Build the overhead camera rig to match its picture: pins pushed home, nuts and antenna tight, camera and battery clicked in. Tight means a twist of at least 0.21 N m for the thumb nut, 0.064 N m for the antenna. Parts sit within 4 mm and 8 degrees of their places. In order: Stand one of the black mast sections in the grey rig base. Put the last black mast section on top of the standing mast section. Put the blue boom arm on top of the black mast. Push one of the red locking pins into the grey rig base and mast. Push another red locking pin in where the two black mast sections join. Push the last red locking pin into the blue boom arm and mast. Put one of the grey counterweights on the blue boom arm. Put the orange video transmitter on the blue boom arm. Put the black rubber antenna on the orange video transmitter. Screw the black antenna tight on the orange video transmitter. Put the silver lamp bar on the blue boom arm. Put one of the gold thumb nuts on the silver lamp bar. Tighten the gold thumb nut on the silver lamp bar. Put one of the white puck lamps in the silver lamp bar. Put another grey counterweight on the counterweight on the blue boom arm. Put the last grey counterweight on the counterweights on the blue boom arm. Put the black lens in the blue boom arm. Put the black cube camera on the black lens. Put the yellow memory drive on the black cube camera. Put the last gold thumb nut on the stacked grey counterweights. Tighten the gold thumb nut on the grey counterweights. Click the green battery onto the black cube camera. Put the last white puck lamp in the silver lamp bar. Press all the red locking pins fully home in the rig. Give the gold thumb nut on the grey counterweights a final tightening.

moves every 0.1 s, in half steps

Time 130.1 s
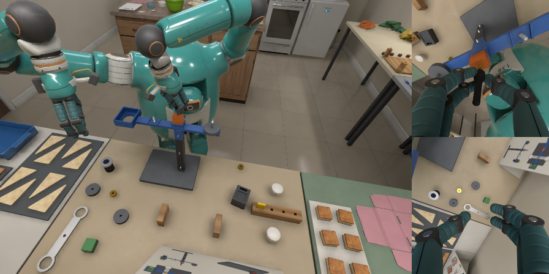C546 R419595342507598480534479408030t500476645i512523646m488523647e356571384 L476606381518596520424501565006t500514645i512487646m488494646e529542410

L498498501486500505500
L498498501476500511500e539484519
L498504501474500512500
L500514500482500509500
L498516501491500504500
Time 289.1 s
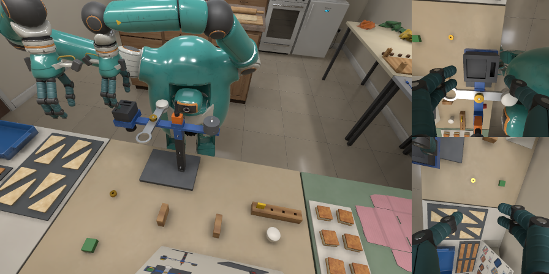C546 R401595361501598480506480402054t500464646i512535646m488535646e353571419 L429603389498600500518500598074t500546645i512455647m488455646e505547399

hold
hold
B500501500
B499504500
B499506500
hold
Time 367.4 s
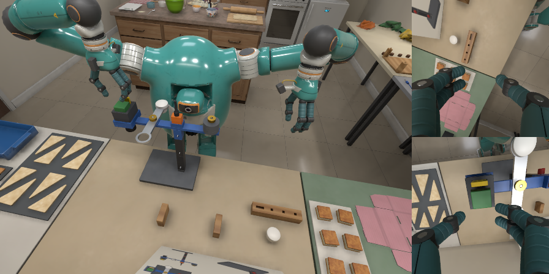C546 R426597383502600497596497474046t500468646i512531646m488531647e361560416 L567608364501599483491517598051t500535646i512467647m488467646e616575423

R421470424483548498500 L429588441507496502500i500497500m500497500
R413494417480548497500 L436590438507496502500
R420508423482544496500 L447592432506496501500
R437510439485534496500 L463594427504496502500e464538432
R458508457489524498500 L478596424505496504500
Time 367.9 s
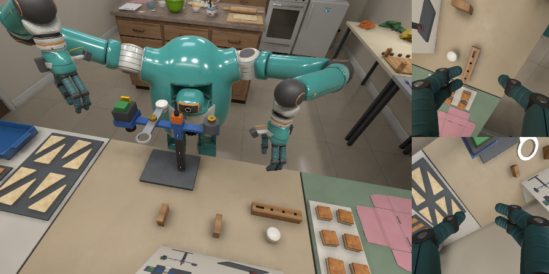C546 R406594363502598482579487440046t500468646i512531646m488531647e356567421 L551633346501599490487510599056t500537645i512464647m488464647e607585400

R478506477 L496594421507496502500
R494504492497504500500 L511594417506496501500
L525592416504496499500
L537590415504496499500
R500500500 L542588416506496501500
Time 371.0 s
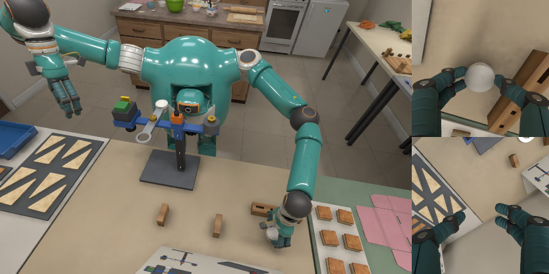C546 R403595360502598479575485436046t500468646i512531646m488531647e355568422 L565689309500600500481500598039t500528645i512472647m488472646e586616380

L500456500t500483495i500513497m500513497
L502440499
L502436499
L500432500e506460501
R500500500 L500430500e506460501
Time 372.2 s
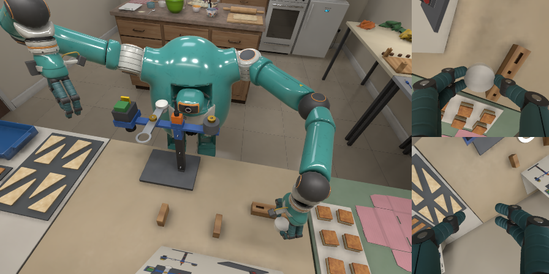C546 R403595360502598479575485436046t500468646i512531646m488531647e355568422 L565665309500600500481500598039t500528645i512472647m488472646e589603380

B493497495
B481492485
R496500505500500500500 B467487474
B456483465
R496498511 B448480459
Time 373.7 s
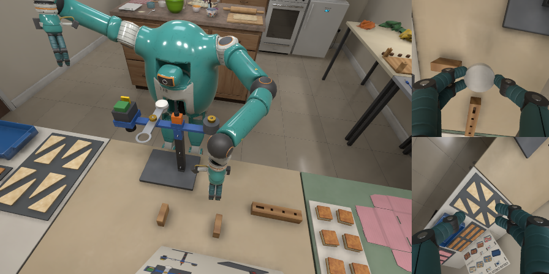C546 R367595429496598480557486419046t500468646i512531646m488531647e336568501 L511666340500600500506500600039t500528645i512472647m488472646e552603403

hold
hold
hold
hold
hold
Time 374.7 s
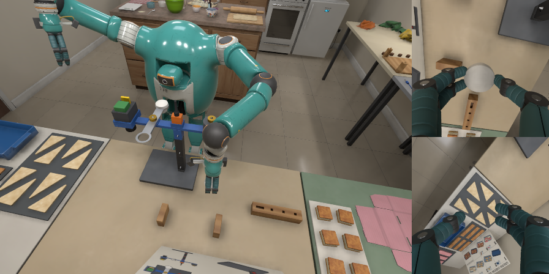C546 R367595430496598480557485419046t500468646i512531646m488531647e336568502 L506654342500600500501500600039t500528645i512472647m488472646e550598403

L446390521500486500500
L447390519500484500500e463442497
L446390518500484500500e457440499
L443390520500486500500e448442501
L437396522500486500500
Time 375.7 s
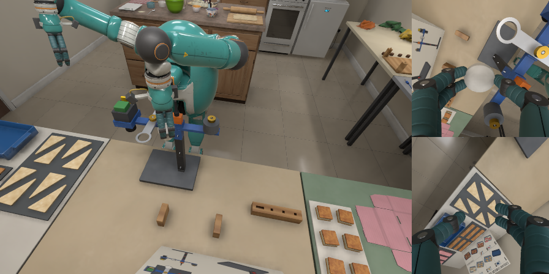C546 R366595430496598480557485419046t500468646i512531646m488531647e336567502 L468603356500600500473500596039t500528645i512472647m488472646e518572404

L396506538500486500500e425494513
L416526531500490500500e447504509
L453540517498494501500e479516498
L483538508e507520492
L501526502e512514493
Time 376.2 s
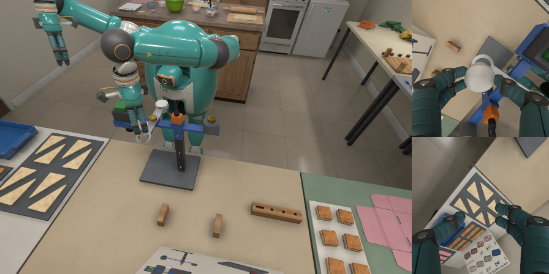C546 R366595430496598479557485419046t500468646i512531646m488531647e336567502 L450609362501600499466501594039t500528645i512472647m488472646e507574406

Le504508495
hold
hold
L496506505
L493512508498500501500
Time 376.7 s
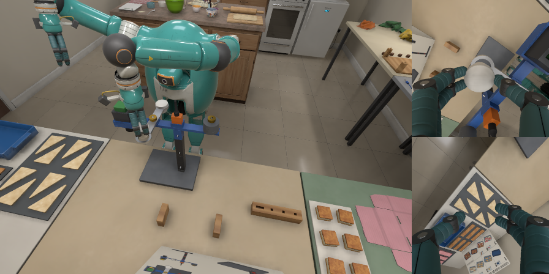C546 R366595430496598480557485419046t500468646i512531646m488531647e336567502 L450611363500600499466501594039t500528645i512472647m488472646e508575405

L495516506
L497520502
L500528500
L503532500
L501528502
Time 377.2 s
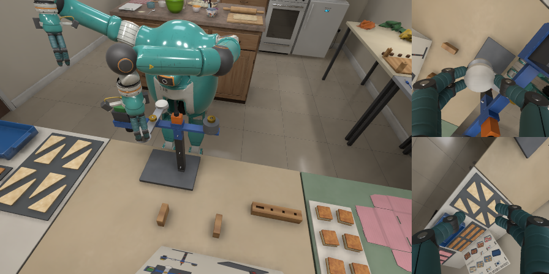C546 R366595430496598480557485419046t500468646i512531646m488531647e336567502 L449618364500600499465501594039t500528645i512472647m488472646e510579404

L500520500
hold
L500502500
hold
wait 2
Lt500492498i500507499m500506499
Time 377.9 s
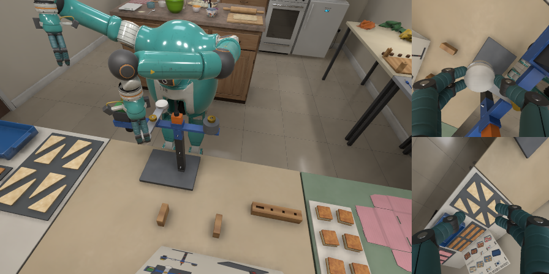C546 R366595430496598480557485419046t500468646i512531646m488531647e336567502 L449621363500600499465501594039t500528645i512472647m488472646e511580403

L500498500t500501500i500501500m500501500
L500496500t500502500i500499500m500499500
Lt500502500i500497500m500497500
Lt500503500i500496500m500496500
Li500496500m500496500
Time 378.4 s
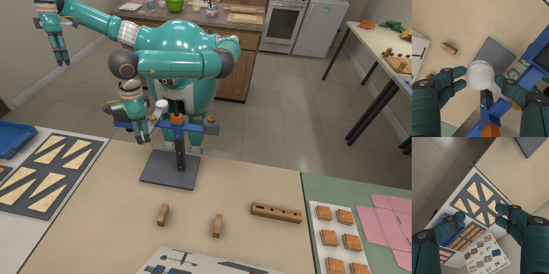C546 R366595430496598480557485419046t500468646i512531646m488531647e336567502 L449620363500600499465501594045t500531645i512470647m488470647e511580403

hold
Lt500502500
hold
hold
hold
R529500496498500501500t500505500i500496500m500496500 L500472500
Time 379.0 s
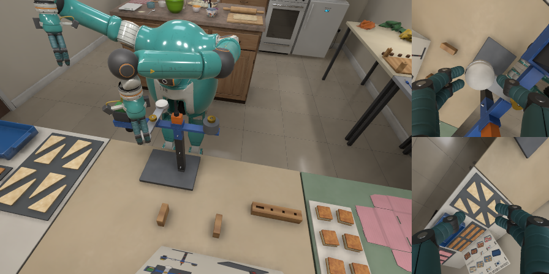C546 R366595430496598480557485419046t500468646i512531646m488531647e336567502 L449620363500600499465501594050t500534645i512467647m488467647e511580403

R562498489496498505500t500513500i500488500m500488500 L506446498
R592496483494498509500t500513500m500488500 L526436495498504501500
R613500481494498509500t500513500i500488500m500488500 L553444491497508500500
R623502478494498509500t500504499i500498500m500498500 L585454484496512501500e573474498
R625500477494498509500t500509497i500494498m500494498e557438420 L610464480496516501500e601472502
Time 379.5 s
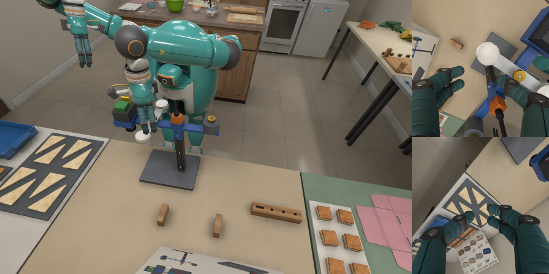C546 R391595426489596475559486421018t500483646i512518647m488518647e343557487 L460606362499600497471503596050t500534645i512467647m488467647e518573404

R625500477493498510500t500502500i500499500m500499500e572436419 L623470481494518499500e612472509
R623500478493498510500t500507498i500495499m500494499e583440421 L624468485493518500500e606480516
R623502478494498509500t500499501i500499501m500499501e595446419 L626472496494518499500e608492522
R623500478494496509500t500503499i500498499m500498499e606450428 L625474507494518499500e610492530
R624502475493496510500t500507497i500494498m500495498e615458434 L624480525493520498500e616488546
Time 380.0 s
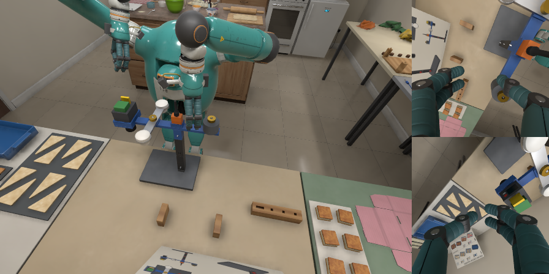C546 R424595420480593469562488423010t500487645i512515646m488514646e367541466 L493598359498600491487509599050t500534645i512467647m488467647e548568409

R625500477493498510500t500497501i500499501m500500501e621466442 L619482543493520498500e615488557
R624498480492498509500m500501501e627472453 L612482564492520499500e616496568
R622506479494498509500e630484460 L600492578494518499500e609508573
R619518476493496510500i500501500e634496465 L593496588496518498500e602508584
R618528477491496512500e631506472 L585496594496518498500
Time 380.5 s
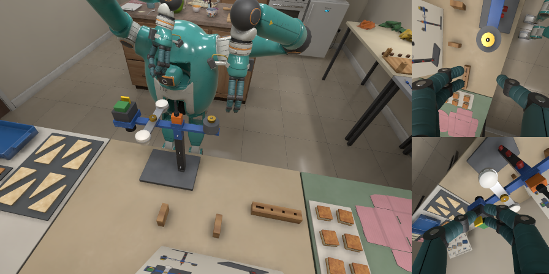C546 R457596413472589464565490424012t500485645i512514647m488514646e403535453 L522595377497599483505517598050t500534645i512467647m488467647e578568429

R606552481492496513500e628520474 L577500593496516498500
R592574483492496513500e620532478 L568500584496514498500
R569596486491496514500e603542478 L552498563496510498500
R546612491491498514500e585550477 L535498544499508498500
R524620495493498510500e570550480 L517498522
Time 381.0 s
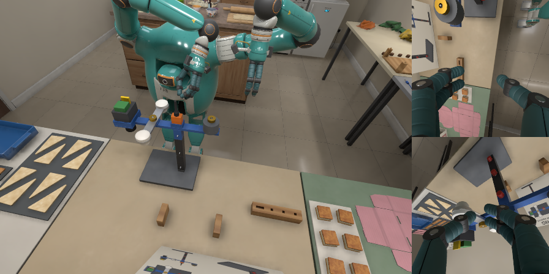C546 R479617409461581457568493427013t500485645i512514646m488514646e433545447 L538595397496598479517521596050t500534645i512467647m488467647e594571450

R510624497494496509500
R502624499494496509500
R500626500494498512500
R500626500494498512500e560572487
R501624502494498509500e560576493
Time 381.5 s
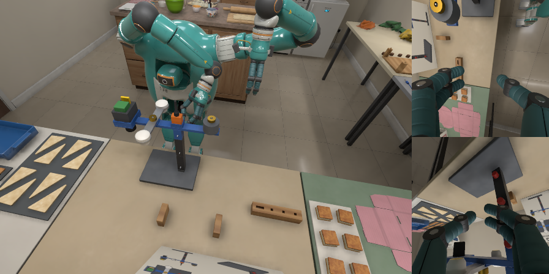C546 R481651409453574452569497428013t500485645i512514646m488514646e449562442 L539595398496598480518520596050t500534645i512467647m488467647e594571451

R501624502494498509500e556586495
R499620498496498511500e552592499
R498610487494498509500e533598491
R497588472495498506500e502600476
R494552462498498504500e480574470
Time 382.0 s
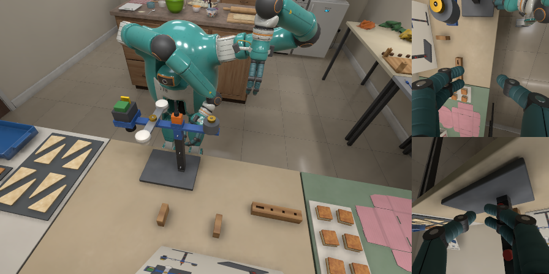C546 R480681406447567448570500429013t500485645i512514646m488514646e459588439 L539595398496598480518520596050t500534645i512467647m488467647e594571450

R492516459
R494504475
R498498491
hold
hold
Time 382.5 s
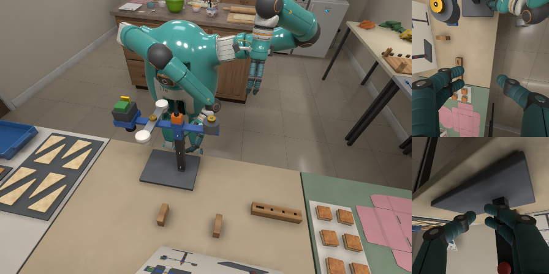C546 R479683400447567447571500429013t500485645i512514646m488514646e457592436 L539595398496598480518521596050t500534645i512467647m488467647e594571451

hold
R500504497
R501508494e492516493
R499510496e487522490
R498508494e488518491
R498508494
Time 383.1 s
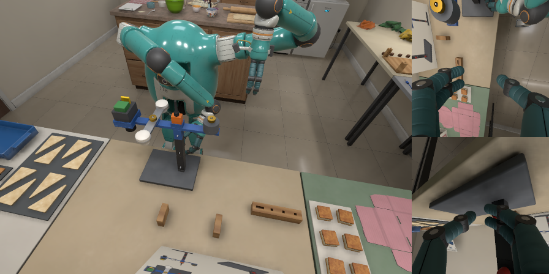C546 R479685399447567447571500429013t500485645i512514646m488514646e455596435 L539595398496598480518521596050t500534645i512467647m488467647e594571451

R499508496
R499508496
R500508493
R500508493
R500508493e492516493
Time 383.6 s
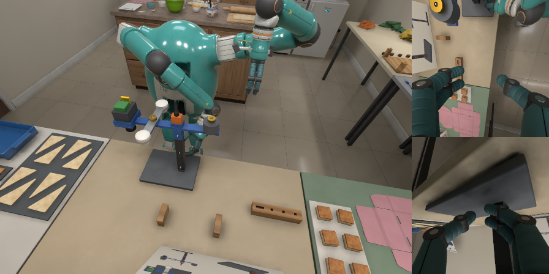C546 R479687397447567447571500429013t500485645i512514646m488514646e455598434 L539595398496598480518520596050t500534645i512467647m488467647e594571451

R498506491e487518490
R497502490e487514492
R497500490e492506496
R498500491
R498502491
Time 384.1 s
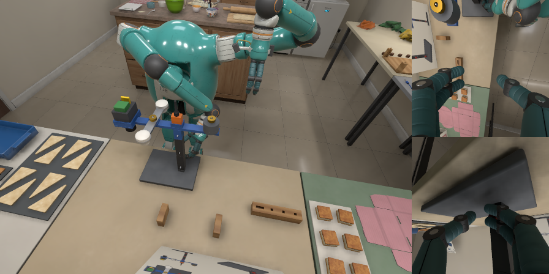C546 R478688395447567447571500429013t500485645i512514646m488514646e452601433 L539595398496598480518520596050t500534645i512467647m488467647e594571450

R499498488
hold
R500500500
Rm500504502
hold
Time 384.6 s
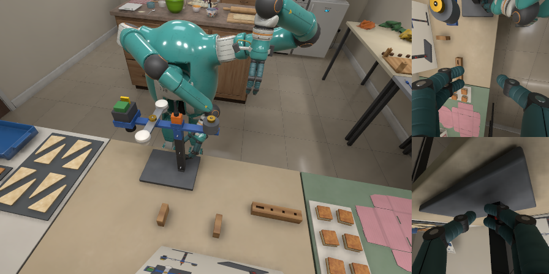C546 R478688394447567447571500429011t500485645i512514646m488512646e452601433 L539595398496598480518521596050t500534645i512467647m488467647e594571451

Rm500504502
hold
Rm500504502
Rm500505502
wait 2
Rm500506502
hold
R500492510
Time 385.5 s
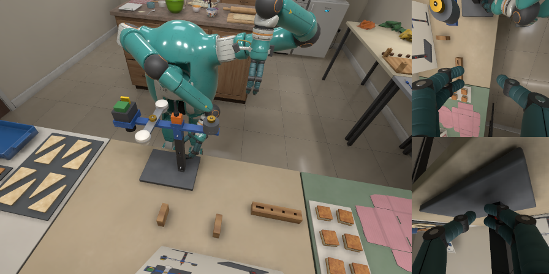C546 R478688395447567447571500429012t500485645i512514646m488513647e452601433 L539595398496598480518521596050t500534645i512467647m488467647e594571451

R503476528
R503444530m500502500
R499408516m500498499
R497400500m500497498
R496416488m500497499e483438500
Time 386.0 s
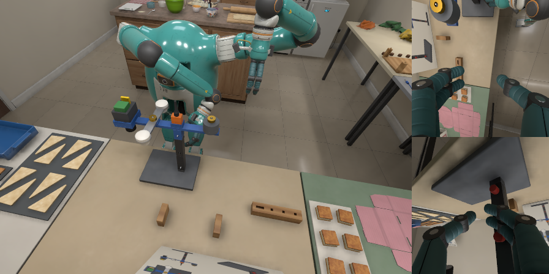C546 R478669399448567447571500430013t500485645i512514646m488516647e449588432 L539595398496598480518521596050t500534645i512467647m488467647e594571451

R496446481
R496476475498500501500
R497496480
R498502491
R500500503
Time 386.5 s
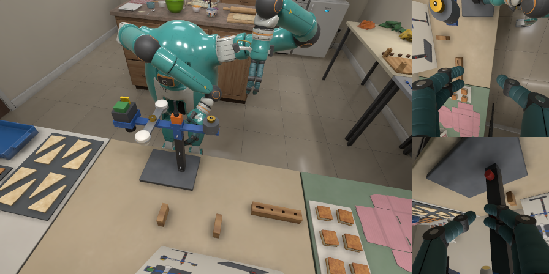C546 R478664395447566447571500430012t500485645i512514646m488513646e447583431 L539595398496598480518521596050t500534645i512467647m488467647e594571450

R502500513
R503480520
R502446523
R502412516
R500396507e479432516
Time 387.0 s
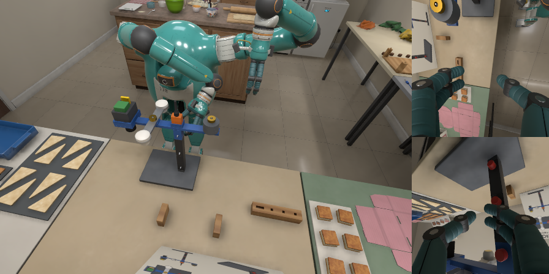C546 R478650399448566446571499430012t500485645i512514646m488514647e445576433 L539595398496598480518521596050t500534645i512467647m488467647e594571450

R497410492e481444514
R494440479e486466508
R495472474
R497490480
R498496487
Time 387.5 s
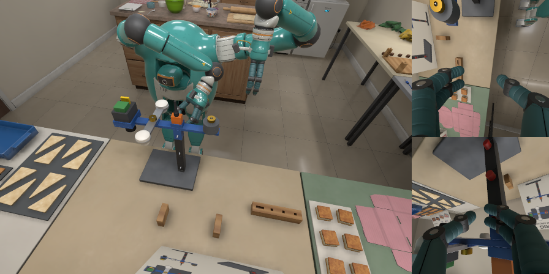C546 R477639394448566447571500430012t500485645i512514646m488513646e442568434 L539595397496598480518520596050t500534645i512467647m488467647e594571450

R499498496
R500500507
R502500519
R504502519
R503500510
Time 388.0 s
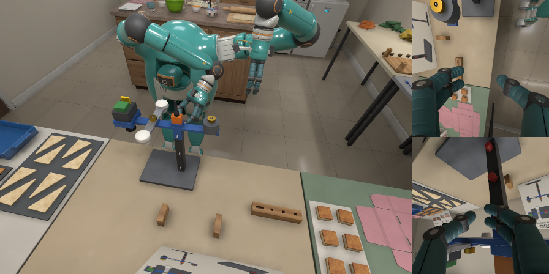C546 R478639397448566447571499430012t500485645i512514646m488514647e442567435 L539595398496598480518521596050t500534645i512467647m488467647e594571450

hold
hold
R501500504 L499500496500504500500t500499500i500501500m500501500
R504496525 L498502471502518496500t500495500i500505500m500505500
R508486544502498499500 L497502442504536492500
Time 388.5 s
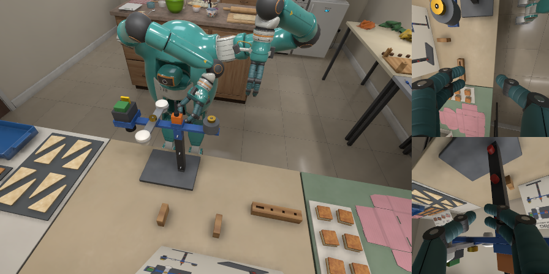C546 R478638401448566447571500430012t500485645i512514646m488514647e442567435 L539595394496598481527519594046t500532645i512469647m488469647e593571449

R507454540506496498500 L492504416506556488500t500495500i500505500m500505500
R502420523510494497500e479438526 L488504400508570487500t500498500m500502500
R500396510515492496500e469422536 L477504405508578487500t500493499i500506499m500506499
R495382504516490495500e456430531 L467504422508580487500t500497500i500503500m500502500
R476382505518488494500e433442520 L449504448506580488500t500493499i500506499m500506499
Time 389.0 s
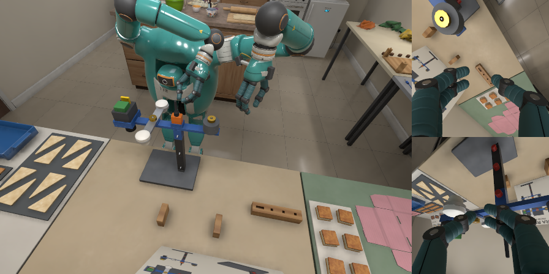C546 R478613406454574451577504436012t500485645i512514646m488514647e435552441 L533596371498600491581507558033t500525645i512476646m488475646e580571429

R452390509520486493500e413444520 L431504471507578490500t500502500i500498500m500499500e441484454
R421414514520486493500e392440528 L413504500508578491500e444478465
R398438521518486491500e372454528 L400504522508578494500t500504501m500497501e447474472
R385462526517486492500e360478522 L404518532508570497500e454486475
R379478525517486492500e357498522 L420528530507558500500
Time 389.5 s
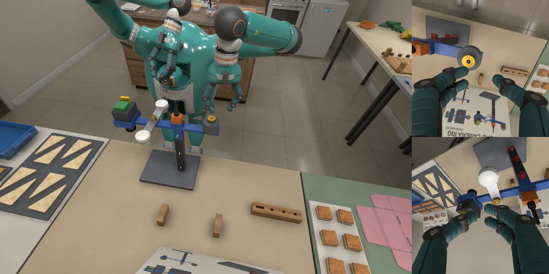C546 R454596411467585458585508448012t500485645i512514646m488514647e404539448 L509599374500600499600500493037t500528646i512474646m488473647e566566419

R378490524515486494500e359512528 L453538517504534499500
R378500524515488494500e363524534 L485544506
R379498525514488495500e370528550 L498524501
R379498528512488493500e373538560
R378500526512488493500e381546568 L500502500
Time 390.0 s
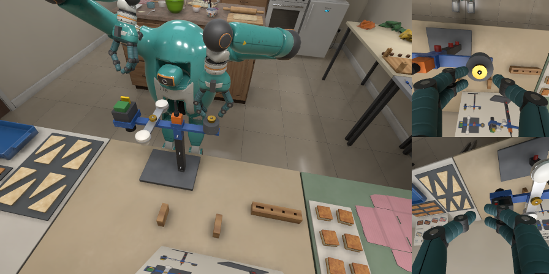C546 R421595418478591466592507461012t500485645i512514646m488514647e367546459 L506606375500600500599500483037t500528646i512474646m488473647e564569417

R376500525514488492500e393548580
R378498524512488493500
R379502525512486493500
R376496525510486493500
R378498526511486492500
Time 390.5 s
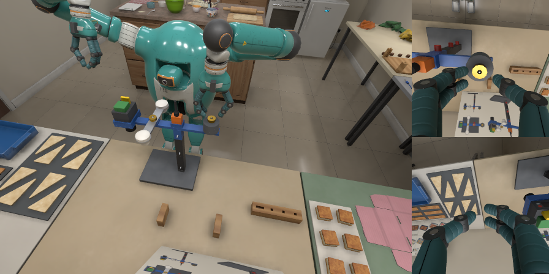C546 R388595425489596474596503473012t500485645i512514646m488514647e341561483 L506605375500600500599500483037t500528646i512474646m488473647e564569416

R388500524510488493500
R402500518508488494500
R422500513508490497500
R446500511506494498500
R472500506
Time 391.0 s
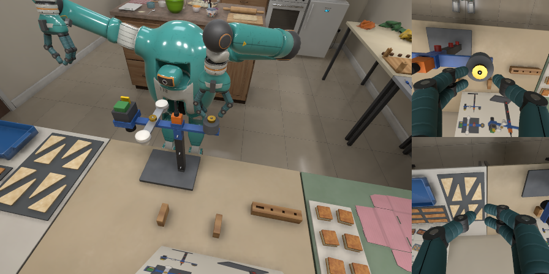C546 R367595429497598480598500482012t500485645i512514646m488514647e335570499 L506606375500600500599500483037t500528646i512474646m488473647e564569416

hold
hold
hold
hold
L500512503
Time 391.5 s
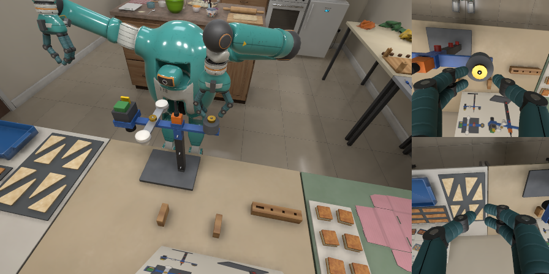C546 R367595430496598480598500482012t500485645i512514646m488514647e335570499 L505606375500600500599500483037t500528646i512474646m488473647e564569416

L501524504t500495500i500504500m500505500
L501528502i500505500
L500524500t500495500m500506500
Lt500495500i500505500m500506500
Lt500495500i500505500m500506500
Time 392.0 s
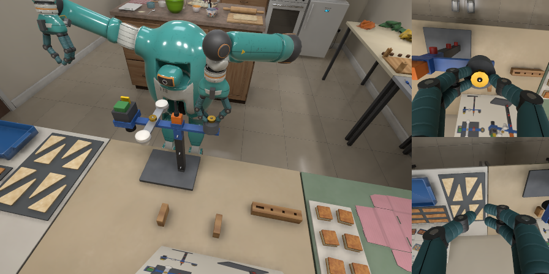C546 R367595429496598480598500482012t500485645i512514646m488514647e335570499 L506611375500600500599500483024t500521646i512479646m488480647e566571416

Lt500495500m500506500
L500500500t500499500i500505500m500506500
Li500505500m500501499
Li500505500m500500499
Lt500490496i500504498m500507497
L501502502t500483494i500508497m500513496
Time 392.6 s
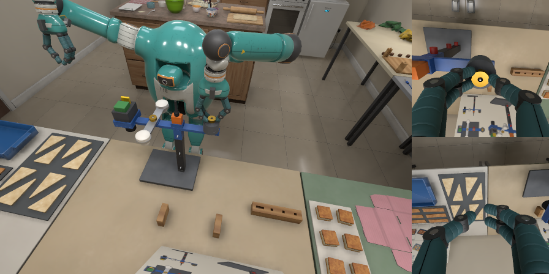C546 R367595430496598480598500482012t500485645i512514646m488514647e335570499 L506611375500600500599500483019t500520646i512484647m488483647e566571416

L504506499t500482493i500509496m500514496
L509510498t500484494
L512514499t500484493i500511496m500514495
L510514500t500482492i500512495m500515494
Lt500480491i500513494m500517493
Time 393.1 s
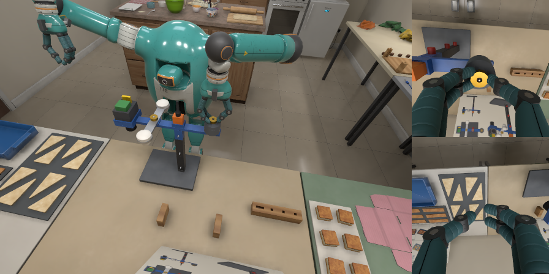C546 R367595430496598480598500482012t500485645i512514646m488514647e335570499 L507613375500600500599500483016t500518645i512485646m488484646e567572417

L502506499t500479490i500514494m500518493
L497504500t500479491
L496502501
L497502500
L500502500
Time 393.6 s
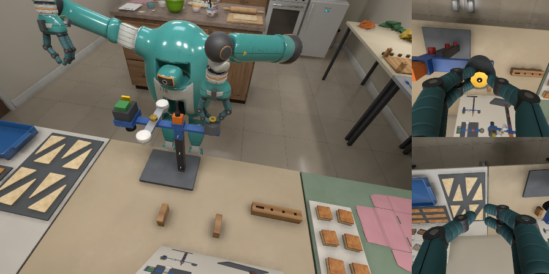C546 R367595430496598480598500482012t500485645i512514646m488514647e335570499 L507612375500600500599500483016t500518645i512485645m488484646e567572417

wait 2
Lt500489496i500507498m500509497
L500502500t500501500i500501500m500501500
L500500500t500501500i500499500m500499500
L502498499t500502500i500497500m500497500
L500498500t500503500i500496500m500496500
L500496500t500506500i500493500m500493500
L498490501i500492500m500493500
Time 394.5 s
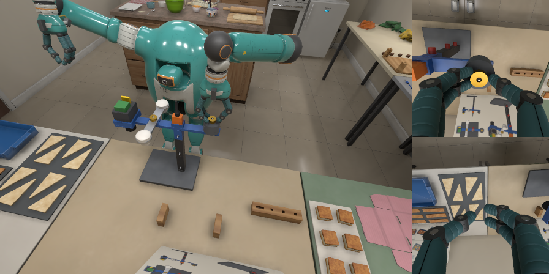C546 R367595430496598480598500482012t500485645i512514646m488514647e335570499 L507612375500600500599500483026t500523646i512480646m488479647e566572417

L497488500i500495501
L497492500m500498500
hold
hold
hold
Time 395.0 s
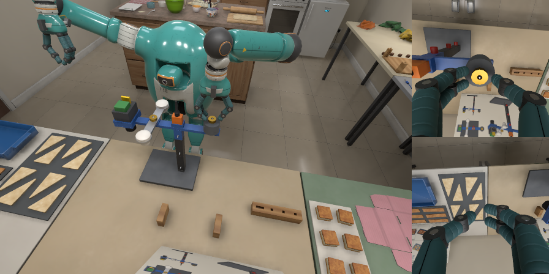C546 R367595430496598480598500482012t500485645i512514646m488514647e335570499 L506610375500600500599500483034t500526645i512475647m488474647e566571416

L502474503
L510450507498500501500e501474514
L534448522494500502500
L560460540490502503500
L585472557485502504500
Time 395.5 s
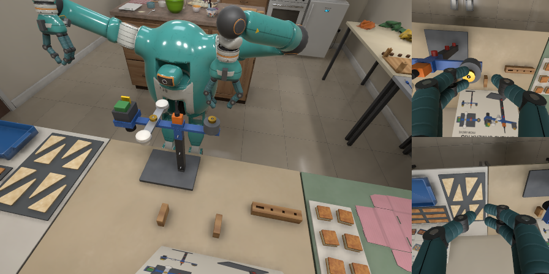C546 R367595430496598480598500482012t500485645i512514646m488514647e335570499 L515600382498600494598500482034t500526645i512475647m488474647e572567423

L598478564482500503500
L596482566484500502500
L586484558487502502500
L565488544491502502500
L546492531493500500500
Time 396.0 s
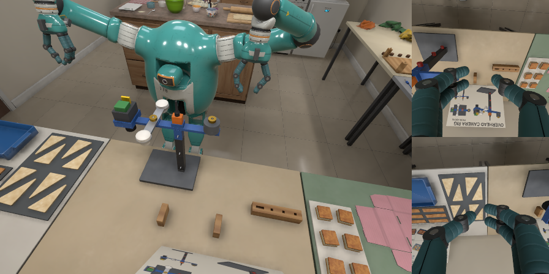C546 R367595430496598480598500482012t500485645i512514646m488514647e335570499 L537595396496598481598501481034t500526645i512475647m488474647e592570447

L522496516
hold
hold
hold
hold
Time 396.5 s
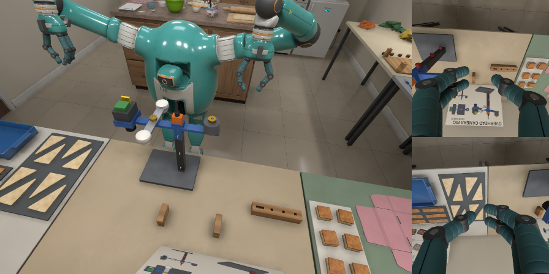C546 R367595429496598480598500482012t500485645i512514646m488514647e335570499 L539595398496598480598500482034t500526645i512475647m488474647e594571451

hold
hold
hold
hold
hold
